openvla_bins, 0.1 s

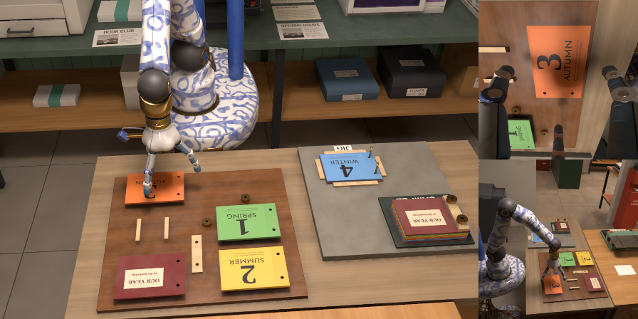R -190 26 1339, 0 76 65, 43 -59 69, 142, tips 0 -82 147, 71 41 147, -71 41 147. Base. Camera 995, 0 -75 -66

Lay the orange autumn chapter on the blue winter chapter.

125 130 128 128 128 128 255 128 128 128 128 128 128 128 128 128 128 128 128
